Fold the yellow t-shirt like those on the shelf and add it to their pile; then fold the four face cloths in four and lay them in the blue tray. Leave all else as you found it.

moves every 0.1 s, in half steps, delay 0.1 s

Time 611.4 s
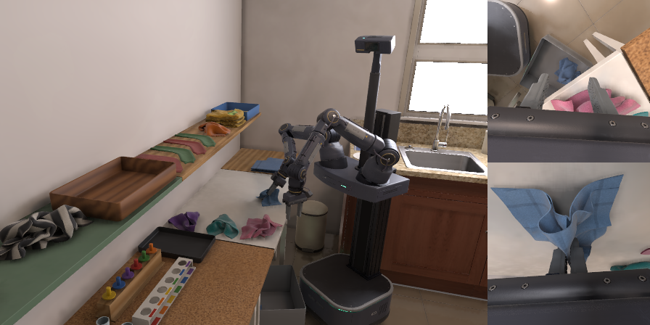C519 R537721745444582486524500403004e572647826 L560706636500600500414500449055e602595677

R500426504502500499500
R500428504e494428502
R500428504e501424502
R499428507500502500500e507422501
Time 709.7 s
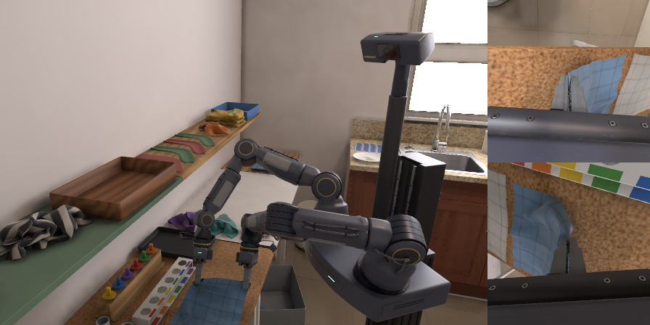C519 R459721534492589456494544590002e504614599 L504721528491588453475452416002e528629488

R510514528 L512520532
R507506510497502499500 L507506512497500503500
hold
hold
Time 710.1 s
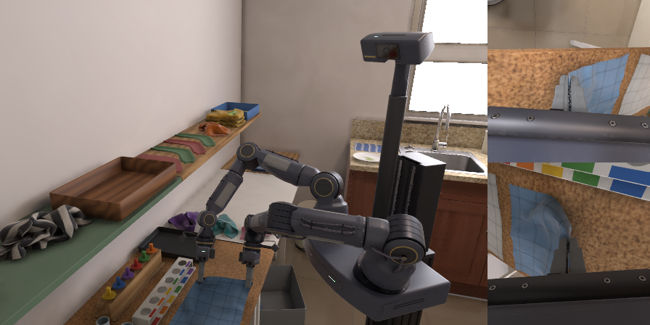C519 R460722536492588454496546589002e506618605 L505723531489587451476450417002e530632495

L502498499
hold
hold
L503496501
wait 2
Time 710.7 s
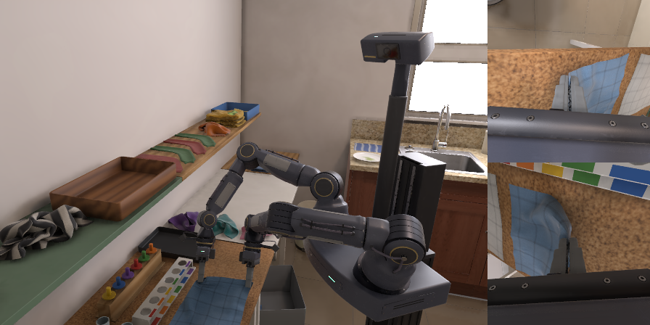C519 R460722537492588454496546589002e506618605 L505723531489587451476450417002e530632495

hold
R504504505 L503510503496500502500
R504512509e504522516 L505522507494500501500
R505518513 L508530509492500501500
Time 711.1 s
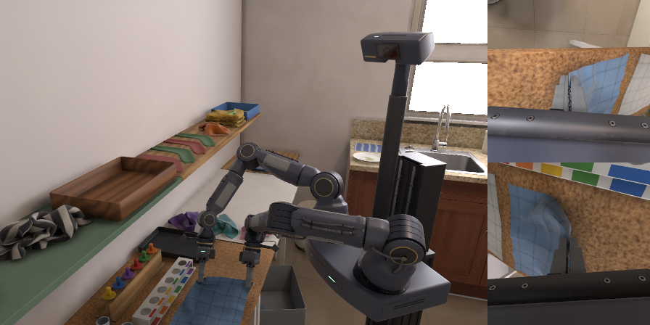C519 R460724538492588454496546589002e506620606 L505726532489585449476448418002e531634497

R504518514 L507528510493500503500
R503514512e504526516 L509528511493500503500
R502514510 L508526509493500503500
R503510507 L504516505
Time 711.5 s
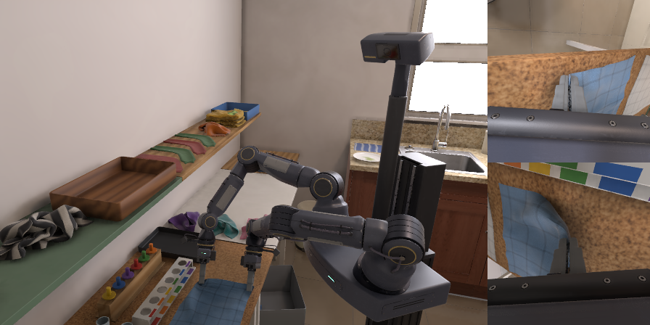C519 R460728540492588454496546589002e507624610 L507732534487582444477443421002e533640504

L503504501
L504498498500500500500
L504498498
hold
R502496499500500500510 L502498499500500500510
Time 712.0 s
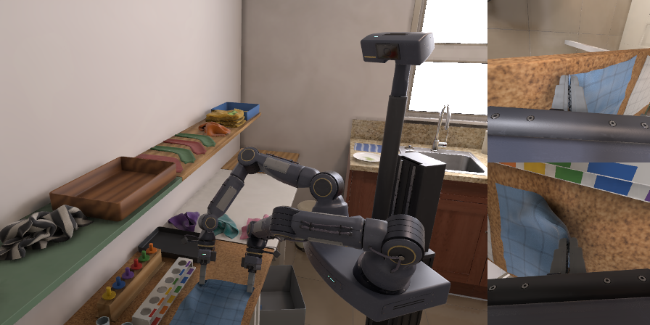C519 R460728541492588454496546589002e507625610 L506732534487582444477443421002e534640505

L504498498500500500507
hold
L502500499
hold
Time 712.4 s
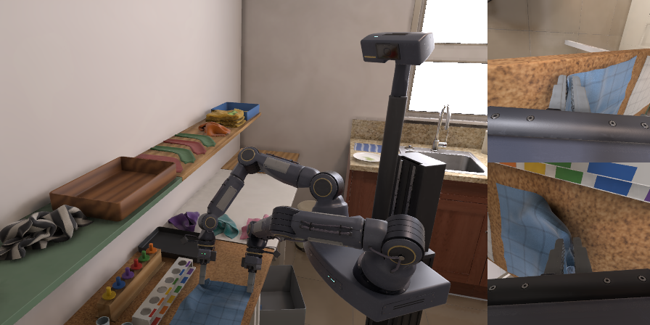C519 R460728541492588454496546589012e507625610 L507732534488582444477443421008e534640505

L502498499
R502500499500500500513 L502498499500500500506
hold
R502498499
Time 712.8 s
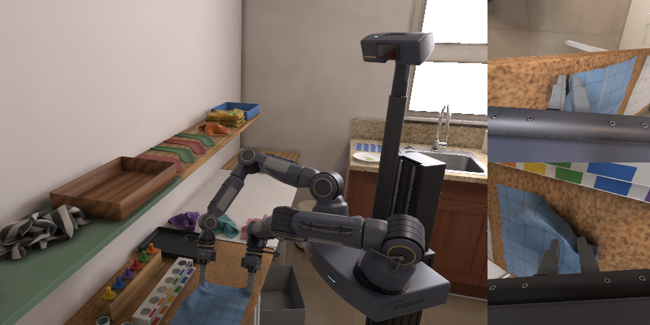C519 R460728541492588454496546589025e507625610 L506732534488582444477443421008e534641505

hold
hold
hold
R503492501 L504492505
R503480507 L506482515
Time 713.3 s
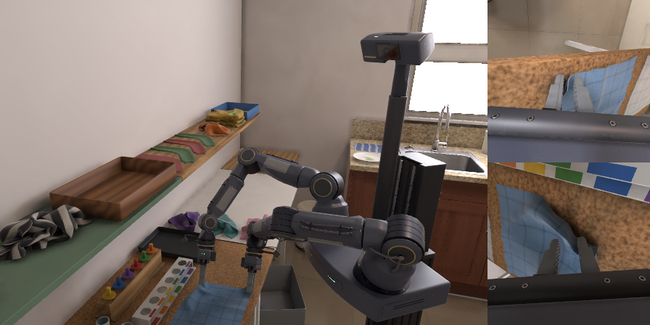C519 R460728541492588454496546589025e508625610 L507732534488582444477443421014e534641505

R504470514 L508472525
R505466517 L510468528
R508466514504504498505 L509464527504500500508
R514464512511514495500 L508458523514500496500
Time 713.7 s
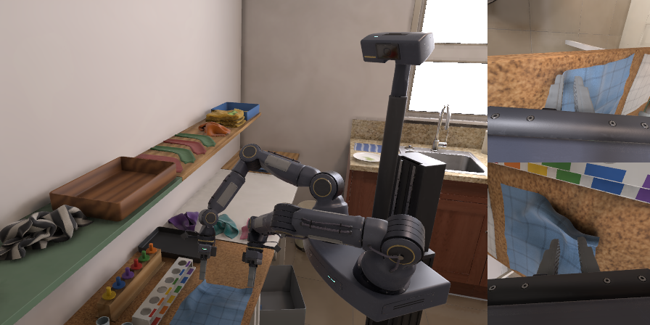C519 R461721544492589454497545589025e510619612 L508726540488582445477443421014e535638508

R518460507518522490510 L508450518521500493516
R518460506519526490500 L510448518524500494500
R518460507521528489515 L510448519524500494523
R520460511521528489500 L509448520524500494500
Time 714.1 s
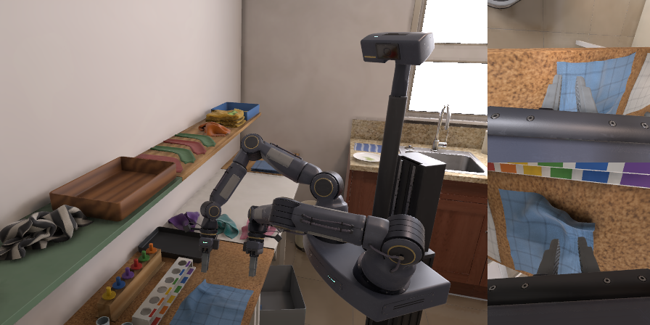C519 R464714546492594468515533593038e510604604 L509716544491590458475457413037e532629500

R519458509521528489507 L508448518523500492508
R519460509521526489500 L508448518523500492500
R518466507518522490500 L507456517521500493500
R512482503508512494500
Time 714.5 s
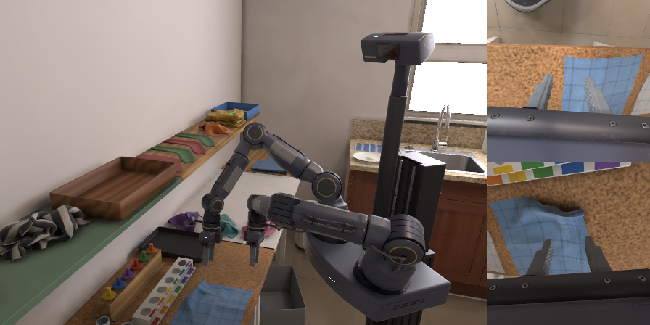C519 R468706548494598482534519592045e512592594 L511706548496596473473473408045e530623493

hold
L503500501
hold
hold
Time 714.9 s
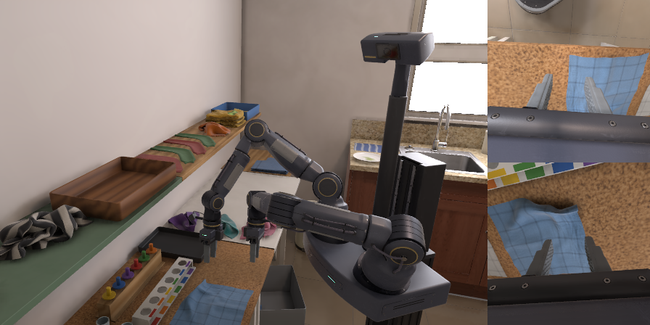C519 R468706548495598483536517592045e512591594 L511705549496597474473474407045e530622492

hold
R503500497 L503500497
hold
L503500497
hold
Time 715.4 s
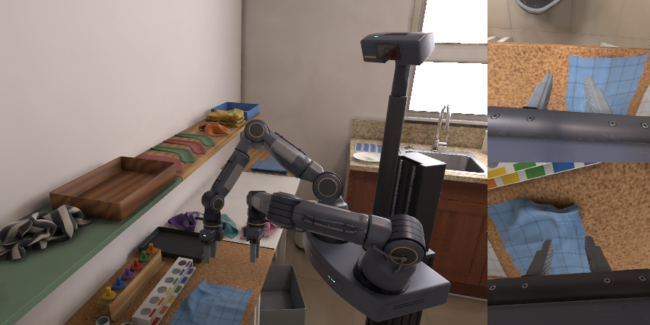C519 R468706548495598483536517592045e512591594 L511705548496596474473474407045e530622492

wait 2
B498497500
B493493499
B487486497
B481480496
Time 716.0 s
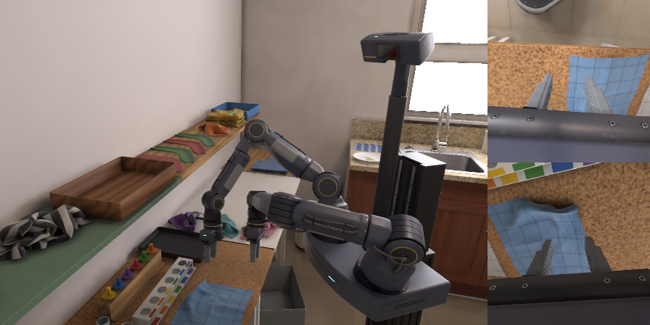C519 R470706551495599483536517592045e514591597 L512706552496597474473474407045e531622495

B476474495
R502498499 L503498501 B471469494
B467464493
B463460492
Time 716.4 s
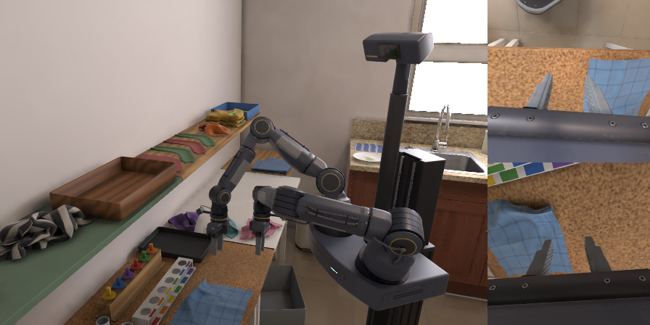C519 R477706569495598483538517591045e522591614 L520705569496597474471474408045e538622512

B459456491
B454451490
B452449490
B450447490
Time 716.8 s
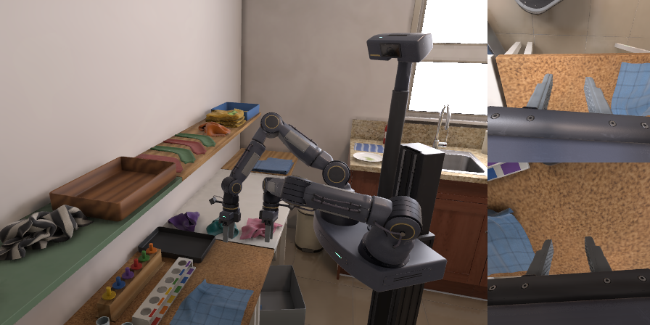C519 R490706596494598484540517590045e536591640 L533705595495597474469474409045e549622538

B450447490
B448445489
B447443489
B448444489
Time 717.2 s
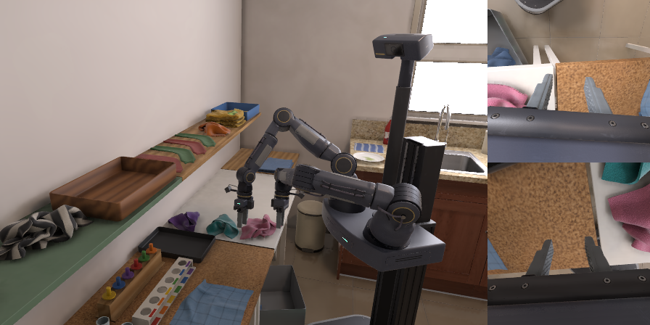C519 R503706623494598484542517589045e552591670 L546705621494597475466474409045e562622567

B451447489
B450447489
B453450490
B457454491
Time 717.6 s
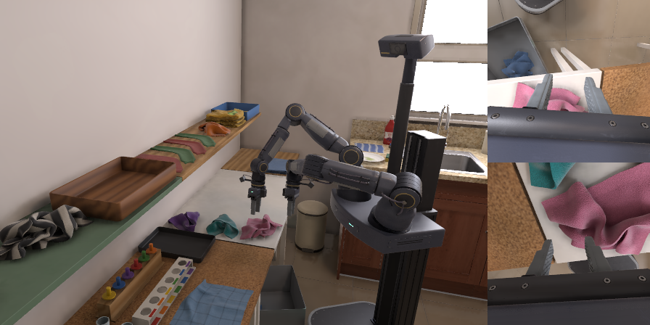C519 R519706654493598484545517588045e569591699 L562705651494596475464474411045e576622595

B461458492
B464462493
B469467494
B474472494
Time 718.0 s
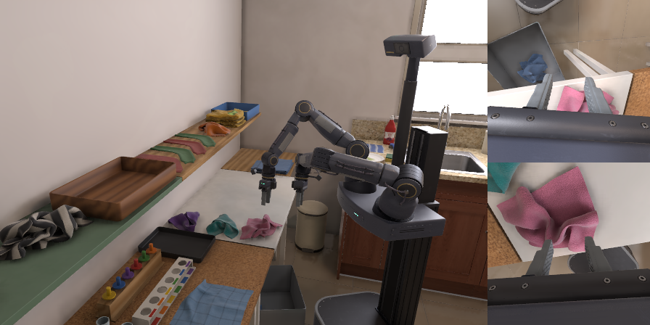C519 R532706677493598484547518586045e582591719 L574705673493596475462474411045e587622615

B479477495
B484483497
B490489498
B495494499
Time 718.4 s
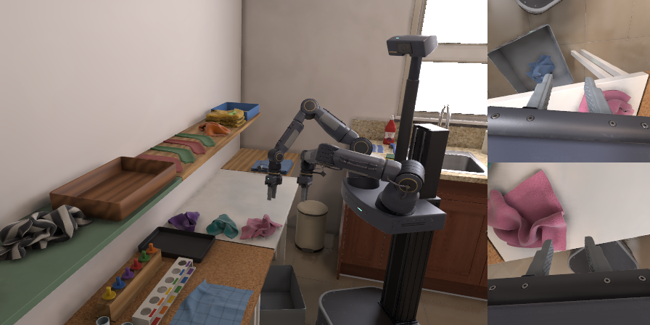C519 R539706689493598484548517586045e589591729 L581705684493596475461474412045e592622625

hold
hold
hold
hold
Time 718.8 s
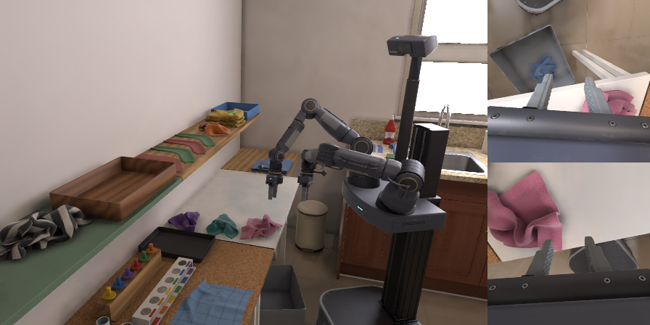C519 R539706690493598484548517586045e589591729 L582705685493597475460474412045e592622626

hold
B499495503
B497485510
B495473518
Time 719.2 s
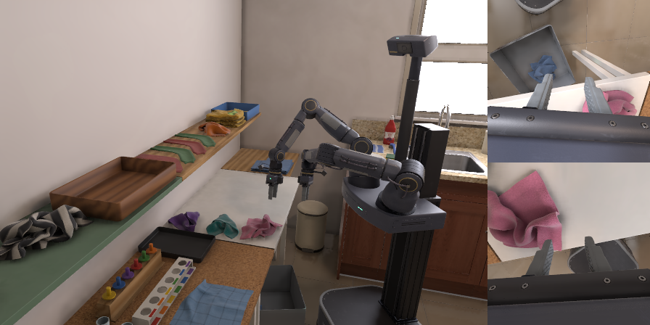C519 R539706690493598484548517586045e588591731 L582705685493597475461474412045e593622627

B493462524
B492452530
B490444536
B489437541
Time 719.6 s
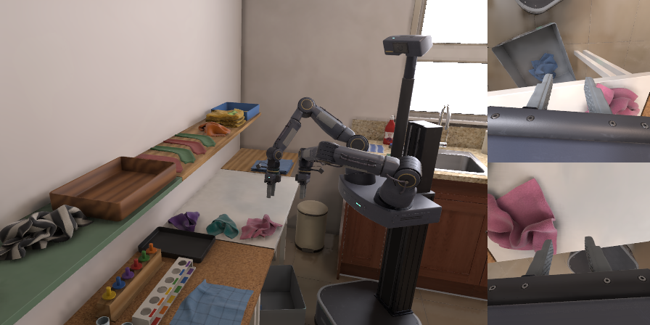C519 R535706698494598484540517590045e581591742 L578705697495597474469474409045e594622640

B489433543
B489431544
B489430545
B489434542
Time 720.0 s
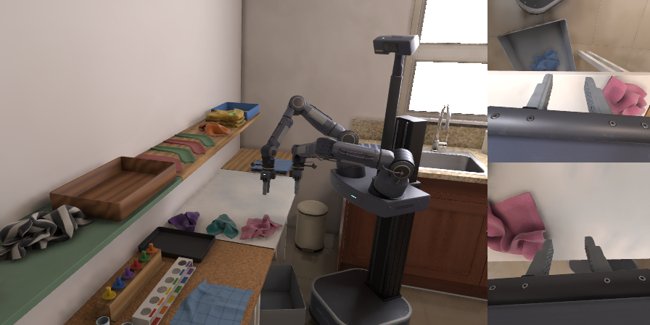C519 R529706709497598483529517594045e569592758 L571705713498596474480474405045e595622658

B490437540
B491446535
B492454530
B493464524
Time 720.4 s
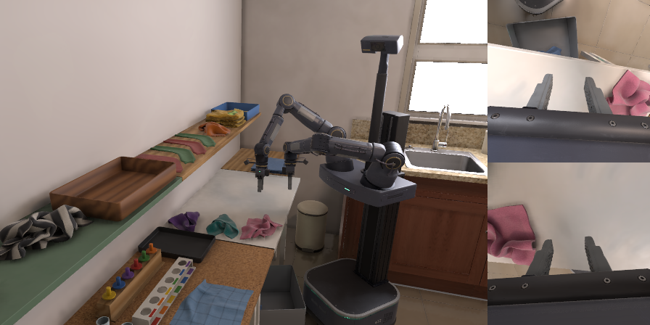C519 R523706716498598483520518596045e557591769 L565705724501596474489474404045e593622672

B495474517
B497487508
L503498497
hold
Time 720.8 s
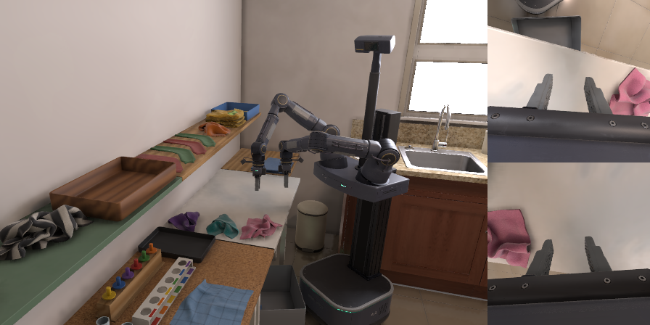C519 R520706719499598483516517597045e553591773 L562705729502596474493474404045e592622677

hold
hold
hold
hold
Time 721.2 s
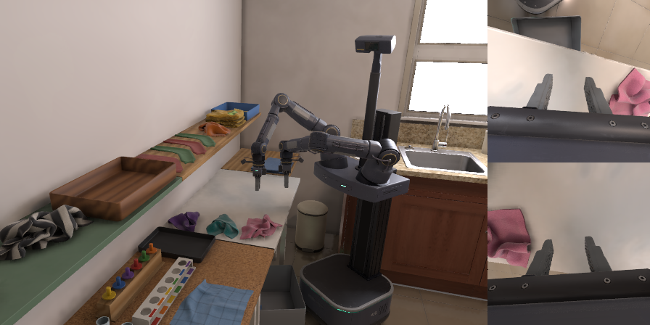C519 R520706719499598483516517597045e553591773 L562705728502596474493474404045e593622677

hold
R509476507504516498500 L506490484506508508500
R517452514505530496503 L509480470513514516500
R520438517507538495500 L513474460517518519500
